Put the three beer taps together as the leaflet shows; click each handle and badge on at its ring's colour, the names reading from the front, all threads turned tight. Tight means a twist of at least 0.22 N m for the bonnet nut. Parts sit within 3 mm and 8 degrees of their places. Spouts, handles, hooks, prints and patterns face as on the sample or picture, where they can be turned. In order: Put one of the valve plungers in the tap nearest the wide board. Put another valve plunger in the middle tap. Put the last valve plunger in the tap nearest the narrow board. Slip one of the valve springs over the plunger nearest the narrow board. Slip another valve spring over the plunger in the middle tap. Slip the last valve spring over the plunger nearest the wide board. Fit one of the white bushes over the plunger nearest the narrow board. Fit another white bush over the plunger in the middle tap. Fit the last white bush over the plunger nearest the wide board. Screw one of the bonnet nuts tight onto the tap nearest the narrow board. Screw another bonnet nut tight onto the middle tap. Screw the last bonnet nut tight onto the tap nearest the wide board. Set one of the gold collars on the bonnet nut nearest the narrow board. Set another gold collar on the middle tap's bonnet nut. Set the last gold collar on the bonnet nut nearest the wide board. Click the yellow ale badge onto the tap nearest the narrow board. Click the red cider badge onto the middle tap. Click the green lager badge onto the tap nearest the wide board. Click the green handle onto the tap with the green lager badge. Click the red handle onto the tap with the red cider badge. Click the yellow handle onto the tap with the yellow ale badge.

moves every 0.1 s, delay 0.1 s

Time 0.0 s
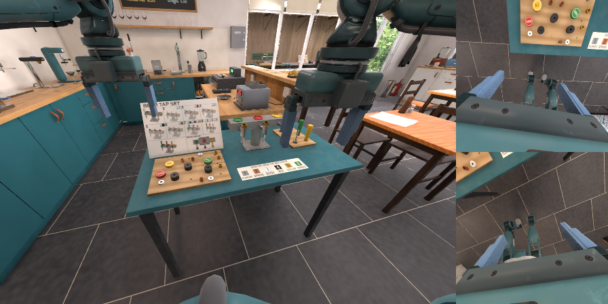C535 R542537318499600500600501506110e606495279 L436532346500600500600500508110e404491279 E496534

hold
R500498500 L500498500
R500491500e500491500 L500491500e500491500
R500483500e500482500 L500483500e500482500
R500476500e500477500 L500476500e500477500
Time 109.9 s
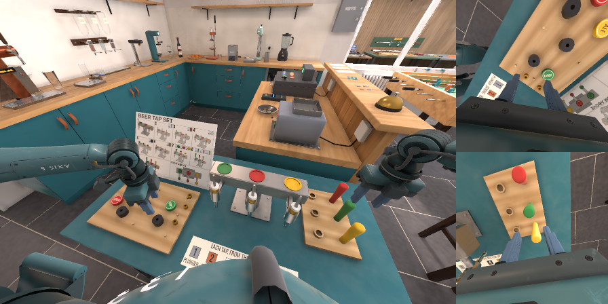C540 R603601315500600500595500470045e629526247 L435616320500600499478501598050e375538282 E511540

L493537499500491500500
L498525500500495500500
L500511500
L500502500
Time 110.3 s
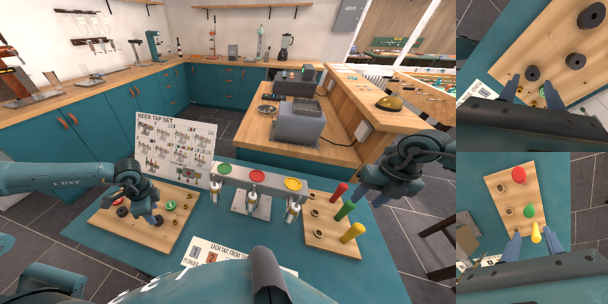C540 R603601315500600500595500470045e629526247 L433627320500600499470501595050e376540283 E511540

hold
hold
L500508501
L500516501e504500508
L500520501
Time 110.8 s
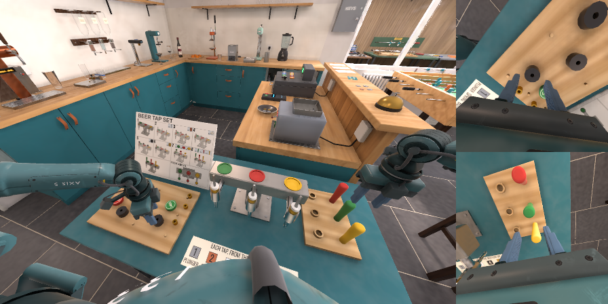C540 R603601315500600500595500470045e629526247 L433629320500600499470501595050e376541285 E511540

L501519501
L501518499
L500513499501500500500
L500507500
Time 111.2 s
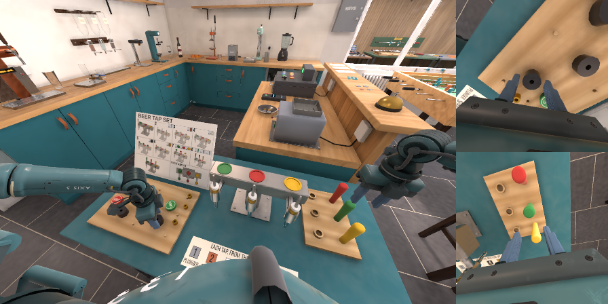C540 R603601315500600500595500470045e629526247 L433637320500600499470501595050e378543288 E511540

L500502500
hold
L500500500500500500460
L500500500500500500460
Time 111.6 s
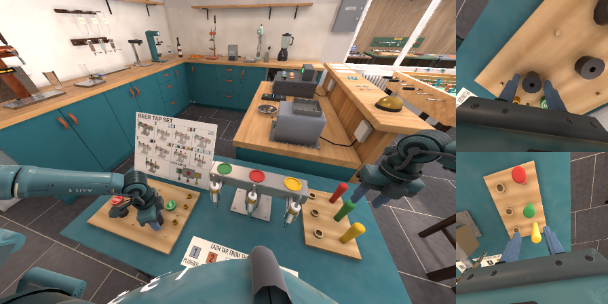C540 R603601315500600500595500470045e629526247 L433638320500600500470500595049e378543288 E511540

L500500500500500500460
L500500500500500500462
hold
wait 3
L500488500500498500500
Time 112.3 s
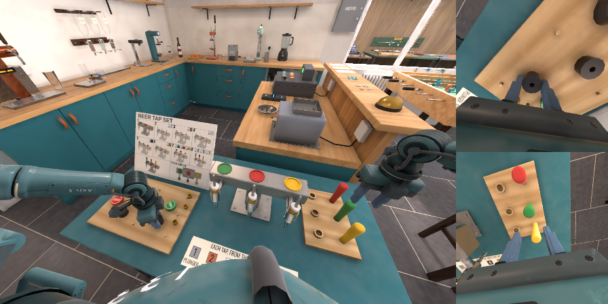C540 R603601315500600500595500470045e629526247 L433638321500600500470500595036e379543288 E511540

L501475500500496500500
L505461500500491501500
L511453499499486501500
L518451499499482500500
